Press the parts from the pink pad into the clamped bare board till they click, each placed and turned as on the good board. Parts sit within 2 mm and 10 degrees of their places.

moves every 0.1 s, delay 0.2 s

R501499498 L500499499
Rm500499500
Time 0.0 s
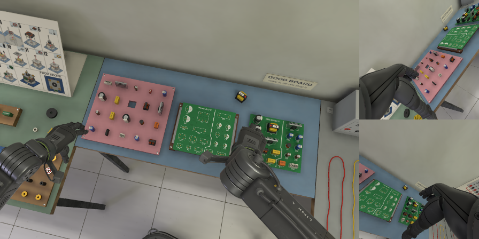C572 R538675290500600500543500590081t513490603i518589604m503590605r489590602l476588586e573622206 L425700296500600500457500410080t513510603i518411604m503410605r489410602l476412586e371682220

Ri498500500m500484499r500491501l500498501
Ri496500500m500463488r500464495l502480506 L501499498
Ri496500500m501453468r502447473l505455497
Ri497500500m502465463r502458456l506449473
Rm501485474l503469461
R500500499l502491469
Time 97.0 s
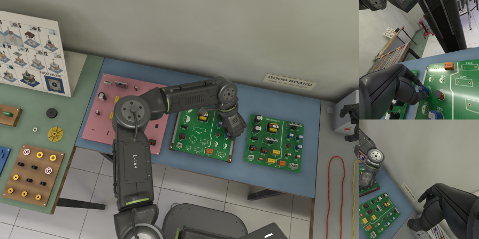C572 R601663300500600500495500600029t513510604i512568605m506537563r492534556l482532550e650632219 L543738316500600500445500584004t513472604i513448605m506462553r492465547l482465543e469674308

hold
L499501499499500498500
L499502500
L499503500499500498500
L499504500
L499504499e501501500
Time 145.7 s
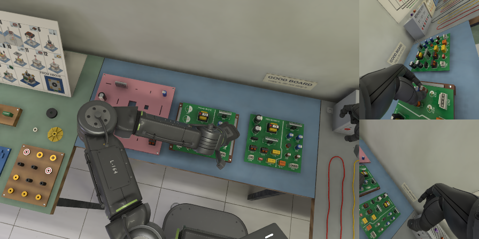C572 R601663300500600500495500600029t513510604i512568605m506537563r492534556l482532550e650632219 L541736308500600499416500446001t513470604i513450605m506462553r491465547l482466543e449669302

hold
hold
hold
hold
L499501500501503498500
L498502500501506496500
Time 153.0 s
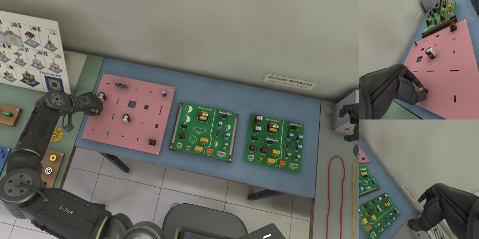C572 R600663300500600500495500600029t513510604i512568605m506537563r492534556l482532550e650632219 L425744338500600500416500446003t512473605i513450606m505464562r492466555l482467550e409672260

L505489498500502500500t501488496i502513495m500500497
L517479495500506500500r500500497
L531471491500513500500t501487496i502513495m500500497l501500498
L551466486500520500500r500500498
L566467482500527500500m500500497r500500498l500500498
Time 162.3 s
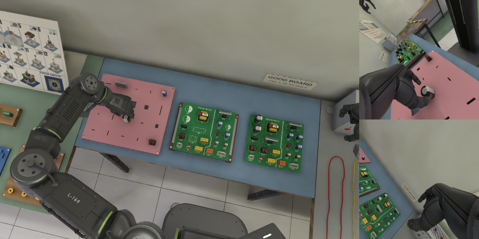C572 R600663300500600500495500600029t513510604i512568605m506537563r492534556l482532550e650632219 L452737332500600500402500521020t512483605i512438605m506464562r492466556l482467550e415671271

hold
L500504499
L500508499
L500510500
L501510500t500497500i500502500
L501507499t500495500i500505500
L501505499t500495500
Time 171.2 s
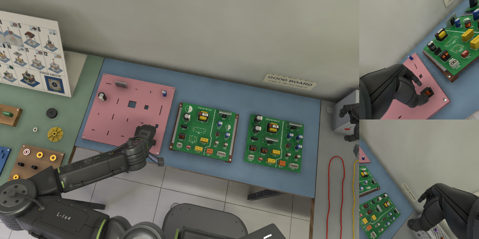C572 R601663300500600500495500600029t513510604i512568605m506537563r492534556l482532550e650632219 L476740310500600500479500402014t513479605i512442606m506464562r491467555l482467550e407673253

L500509499t500494500i501506500
Lt500494500i501506500
Lt500494500i501506500
Lt500498500i500502500
Lt500495498i500506498m500500499l501500499
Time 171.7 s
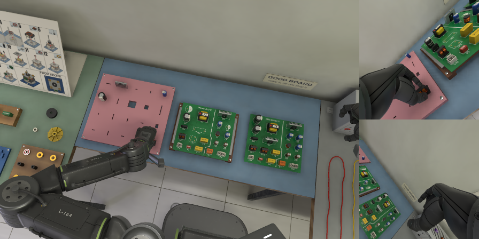C572 R601663300500600500495500600029t513510604i512568605m506537563r492534556l482532550e650632219 L476744310500600500479500402006t513474605i513447606m506464562r491467555l482467550e408674255

Lt501490496i502511496m500500498r500499498l501500498
L502495500t501485495i502515494m500500497r500500497
L506488500m500500497l500500498
L519478504m500500497r500500498l500500498
L535470507t501490497i501509497m500500497r500500498
L556467508t501494498i501505499r500500498l501500498
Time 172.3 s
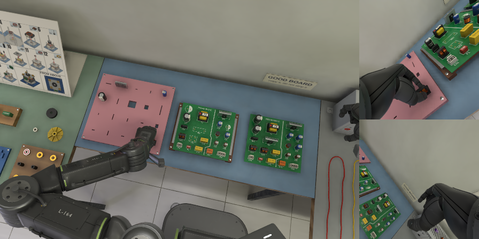C572 R600663300500600500495500600029t513510604i512568605m506537563r492534556l482532550e650632219 L477743311500600500479500402004t513473604i513449605m506463560r491467553l482467548e408674255

L572468507t501493498i501506498m500500497r500500498e545486581
L579476504t501491498i501508498r500499498l500500498e558485585
L576486500t501490497i501510497m500500498r500499498e564488578
L559497499t501488496i502511496m500499498l500500498
L540507498t501487496i502513496r500499498l500499498
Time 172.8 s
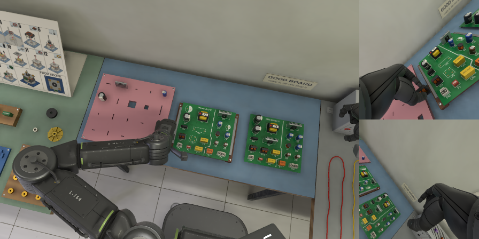C572 R600663300500600500495500600029t513510604i512568605m506537563r492534556l482532550e650631219 L496733314500600499479499402005t513473604i513448605m506463555r492467550l482467545e418670277

L522515498t501486496i502514495m500499498
L510520499r500499499
L504521499t501491497i502510497r500499499l500499499
L501518499t501494498i501506498l500499500
L500512499m500501501r500499501
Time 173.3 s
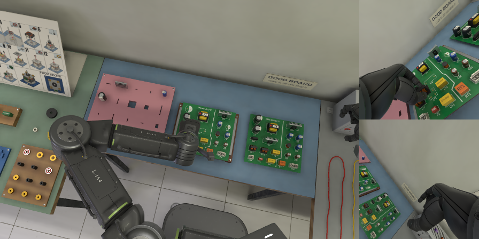C572 R601663300500600500495500600029t513510604i512568605m506537563r492534556l482532550e650632219 L512735314500600500479499402005t513473604i513449605m506462553r492465548l482466543e434670292

Lm500501502r500500501l501500501
Ll501501501
hold
hold
L499500499501500499500
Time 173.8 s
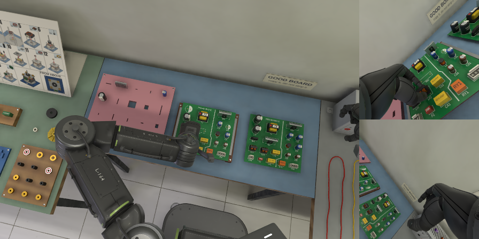C572 R601663300500600500495500600029t513510604i512568605m506537563r492534556l482532550e650632219 L513740314500600500479500402005t513473604i513448605m506463554r492464548l482465544e435673293

L499501499
L499502499
L499503499
L500503499
L500503499
L500502499
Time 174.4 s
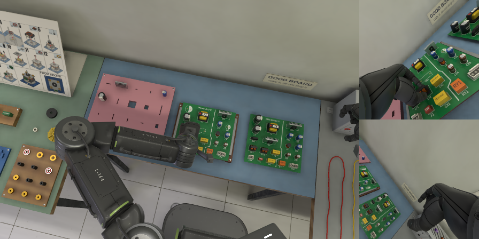C572 R601663300500600500495500600029t513510604i512568605m506537563r492534556l482532550e650632219 L512740314501600500479500402005t513473604i513448605m506463554r492464548l482466544e434674293

hold
hold
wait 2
L500504499t501490497i502511497
L500507499t501489497m500499499
L500510499t501488496i502513496l500499499
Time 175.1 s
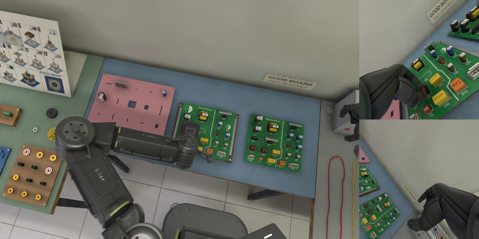C572 R601663300500600500495500600029t513510604i512568605m506537563r492534556l482532550e650632219 L513741314501600500479501402005t513473604i513448605m506463554r492464548l482466544e434674293

L500513499t501485495i502515494r499499499
Lt502483494i503517493
L499508499t503481493i504519492
Lt503478492i504520492m500500499
Lt502476490i502522490
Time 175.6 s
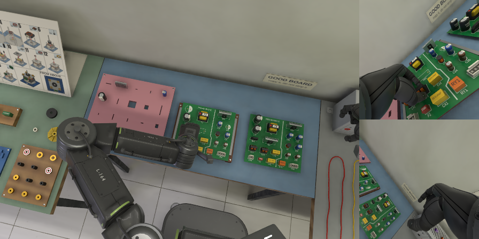C572 R601663300500600500495500600029t513510604i512568605m506537563r492534556l482532550e650632219 L512743314501600501479501402004t512472604i514450604m506462553r491464547l482465543e435676293

L501507498499500500500
hold
hold
L500503499t502482493i502517493e503498502
L500498499t500494498i500506498
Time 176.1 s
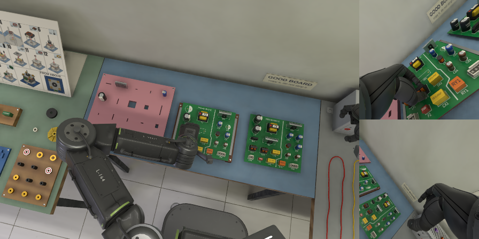C572 R601663300500600500495500600029t513510604i512568605m506537563r492534556l482532550e650632219 L512743314502600502480502402003t513472604i514451604m506462552r491464547l482465543e434676293

L499493499t501501500i501500500
L499487499
L499478499i500499500
L497471501500498501500t500500499i500499500
Re500500501 L488470509500492501500t500504500i500496500m500500501e495476496
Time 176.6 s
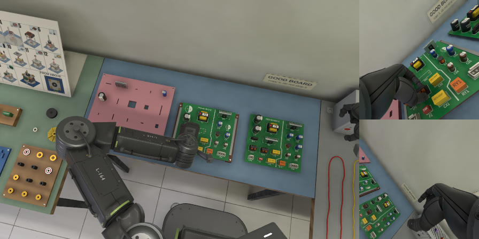C572 R601663300500600500495500600029t513510604i512568605m506537563r492534556l482532550e650632219 L512741314501600500480501402007t513475605i514448605m506462552r491464547l482465543e434674293

L475474519499483502500t500511500i500489500m500501504r500500501l500500502e493470494
L459482531499473501500t500515501i499483501m500500505r501503503l500502504e490470490
L446490542500464501500t500514500i499485500m499500505r500502506l500501503e485480487
L436495549500457500500m499500505r500500504l501502504e487486487
L430498553500454500500i500496500m500501504r500500503l501501503e489490489
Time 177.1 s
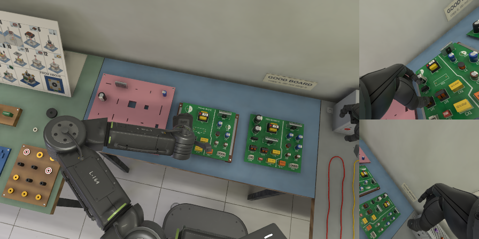C572 R601663300500600500495500600029t513510604i512568605m506537563r492534556l482532550e650632219 L505732320500600500497500400025t513486605i513435605m506463557r492466550l482466546e432666291

L428499554500452501500t500502500m500501503r500500502e496491495
L427499555501452501500l500500502e502490500
L427499555501452501500m500500501r500500502e508488505
L427499555501452501500e513490510
L428501554501452501500e520492516
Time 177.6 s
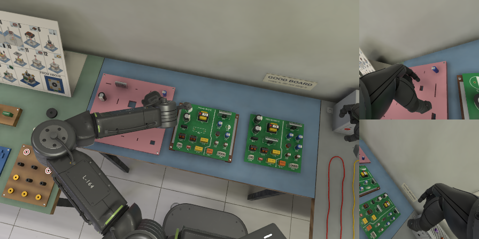C572 R601663300500600500495500600029t513510604i512568605m506537563r492534556l482532550e650632219 L476732342501600499559499419034t513493604i513428605m505464562r492466555l482467550e428661287

L429503553501453501500e525499521
L437508548501457502500e528507523
L447512540501464502500e529512523
L463514527501475501500
L477513516501485501500
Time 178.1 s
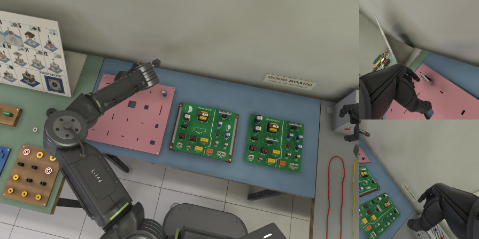C572 R601663300500600500495500600029t513510604i512568605m506537563r492534556l482532550e650632219 L453733360501600499592499461034t513493604i513428605m505463562r492466556l482467550e434659292

L489509507
L495505502501497501500
hold
hold
hold
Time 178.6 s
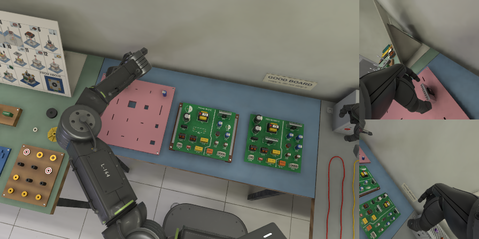C572 R600663300500600500495500600029t513510604i512568605m506537563r492534556l482532550e650632219 L445737366500600500598500478034t513493604i513428605m505463562r492466556l482467550e440663296

hold
L500503499500499500500
L500508499
L500510500
L500510500500499500500t500497500i500502500
L500507499t500495500i500505500
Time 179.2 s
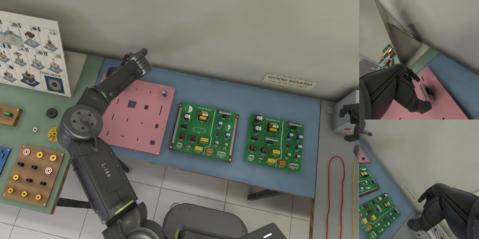C572 R601663300500600500495500600029t513510604i512568605m506537563r492534556l482532550e650632219 L445739366500600500598500479034t513493604i513428605m505463562r492466556l482467550e441664297

L500504499t500495500
Lt500495500i500505500
L500501499t500496500i500505500
Lt500501500i500502500
L501499499t500496499i500505499
L501494498500501500500t501490499i501510499m500500498r500500498l500500498
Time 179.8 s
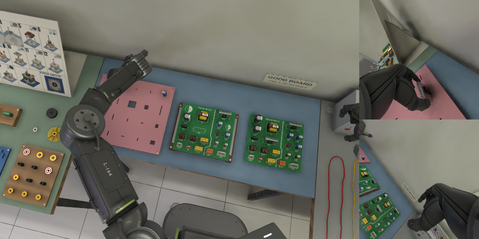C572 R601663300500600500495500600029t513510604i512568605m506537563r492534556l482532550e650632219 L445741366500600500598500480027t513488605i513434606m505463562r492466556l482467550e441665297

L504486497500504500500t501485498i501514498m500500497l501500498
L510476492500512500500r500500498
L519467487500523500500t501485497i502515497m500500497r500500498l501499498
L529463481500535500500i502515497r500500498l501500498e473477477
L536464477500545500500m500500497r500500498l500500498e469478472
L542472474500552500500r500500498l500500498e469485471
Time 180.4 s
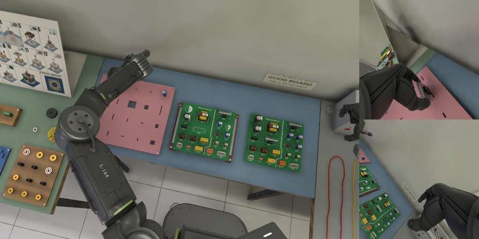C572 R601663300500600500495500600029t513510604i512568605m506537563r492534556l482532550e650632219 L448736365500600500596500470025t513487604i513435605m505463559r492466553l483467548e438662295

L545481472500555500500e470493471
L547490471500557499500m500500498r500500498l500500498e471505472
L547495470500557499500e473516474
L546498470500557499500m500500498r500499498l500499498e476518476
L545498471500557500500
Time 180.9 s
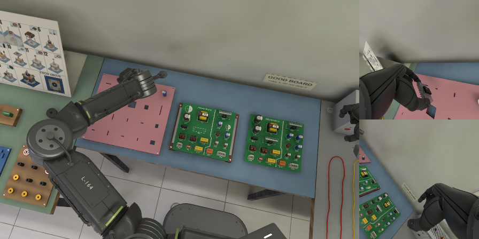C572 R601663300500600500495500600029t513510604i512568605m506537563r492534556l482532550e650632219 L462726356499600500559500419025t513487604i513436605m505463556r492466550l482467545e427657285

L546498471500558499500
L546499471500558499500m500499499r500499499l500499499
L547499471500558499500e495508494
L546500471500557499500
L546499471500557499500
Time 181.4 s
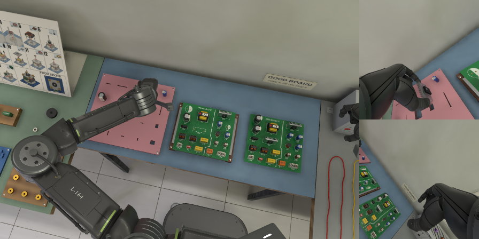C572 R600663300500600500495500600029t513510604i512568605m506537563r492534556l482532550e650632219 L480725345499600500488500401025t513487604i513436605m505463553r492465548l482465543e419662277

L546499472500557499500
L546499472500557498500
L546499472500557498500
L547499472500557498500
L546499472500557499500e529502531
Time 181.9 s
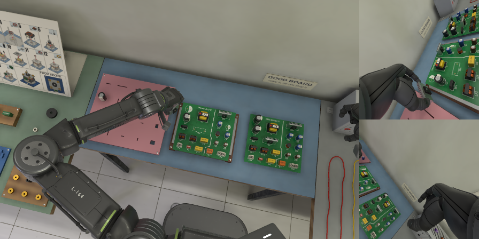C572 R601663300500600500495500600029t513510604i512568605m506537563r492534556l482532550e650632219 L499726334498600500419499441025t513487604i513436605m505462553r492464547l482465542e422663280

L544500474499553499500e533504533
L539502477499547498500e532506530
L529508482499535498500
L518515487499523498500
L509521493500512499500
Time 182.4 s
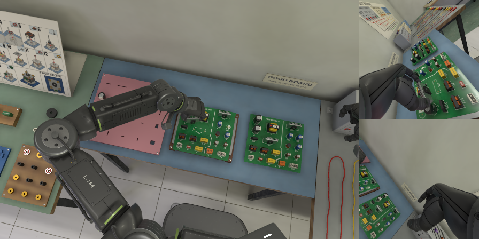C572 R601663300500600500495500600029t513510604i512568605m506537563r492534556l482532550e650632219 L514726325499600500400499501025t513487604i513436605m505462553r492464547l482465542e430663289

L504525496
L501523498
L500520499
L500513499
hold
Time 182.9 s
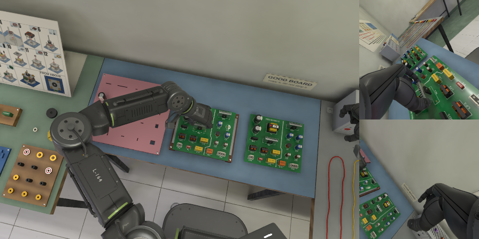C572 R601663300500600500495500600029t513510604i512568605m506537563r492534556l482532550e650632219 L519733322500600500402500521025t513487604i513436605m505462553r492464547l482465542e435668294

hold
hold
hold
L500500498501500500500
L500501498502500499500
L500502498
